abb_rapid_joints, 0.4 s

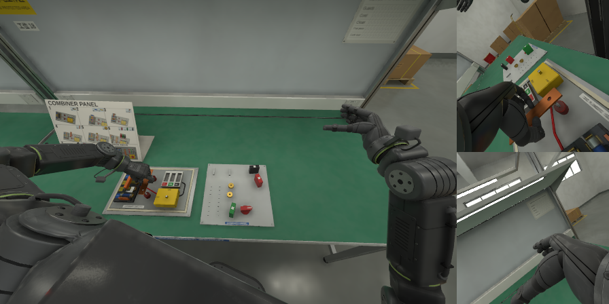R joints 23 24 -10 130 32 -60 85, 539 -107 1281, 42 87 -26, 91 -41 9, 81, tips 13 -10 103, 18 89 104, 3 90 105, -11 90 102, -24 88 86. L joints 21 87 -67 81 145 -49 -115, 318 488 920, 0 2 -100, -34 94 2, 10, tips 15 -23 91, 15 -54 92, 5 -38 53, -8 -35 48, -18 -34 43. Torso joints 882. Base. Camera 125 30 1547, 59 23 -77, 37 -93 0
T_ROB_R: MoveAbsJ [22.6,24.2,-10.1,129.8,31.9,-60.3,84.6], vmax, fine, tool0;
T_ROB_R: g_MoveTo 80.6;
T_ROB_R: Set_thumb [12.5,-10.3,103.3];
T_ROB_R: Set_index [17.8,89.0,104.3];
T_ROB_R: Set_middle [3.3,89.6,105.3];
T_ROB_R: Set_ring [-10.5,89.9,102.2];
T_ROB_R: Set_little [-23.6,87.8,85.8];
T_ROB_L: MoveAbsJ [20.8,87.1,-66.6,80.9,145.2,-48.5,-115.0], vmax, fine, tool0;
T_ROB_L: g_MoveTo 10.2;
T_ROB_L: Set_thumb [14.8,-23.1,90.6];
T_ROB_L: Set_index [15.4,-54.1,92.2];
T_ROB_L: Set_middle [5.3,-37.7,52.9];
T_ROB_L: Set_ring [-8.0,-35.3,47.5];
T_ROB_L: Set_little [-18.0,-34.1,43.3];
Set_torso [881.8];
Set_base [0.0,0.0,0.0];

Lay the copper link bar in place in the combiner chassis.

T_ROB_R: MoveAbsJ [22.6,24.2,-10.1,129.9,31.9,-60.3,84.6], vmax, fine, tool0;
T_ROB_L: MoveAbsJ [18.6,88.7,-67.5,83.9,149.9,-42.4,-122.5], vmax, fine, tool0;
T_ROB_L: g_MoveTo 0.0;
T_ROB_L: Set_thumb [14.6,-27.4,89.0];
T_ROB_L: Set_index [15.7,-47.1,88.7];
T_ROB_L: Set_ring [-8.2,-34.6,48.1];
T_ROB_L: Set_little [-17.8,-34.2,43.4];
Set_base [-0.1,0.0,0.0];
